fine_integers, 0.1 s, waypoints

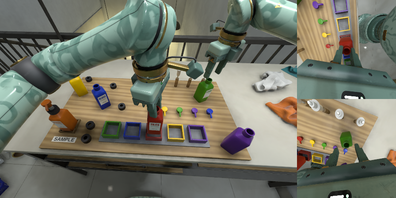R 575 -235 173, 0 0 -100, 48 -87 0, 50. L 385 -10 185, -4 -11 -99, -93 38 0, 23. Base. Head 2 50. Camera 189 3 464, 64 2 -77, 4 -100 0
57470,-23469,17323,30393,7862,-2,4991,38473,-1027,18525,16967,-25211,1067,2327,0,0,0,355,8739

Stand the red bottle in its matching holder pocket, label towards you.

57450,-23455,17245,30358,7974,-54,4991,38422,-1066,16215,17030,-25174,1095,2001,17,19,6,321,8728
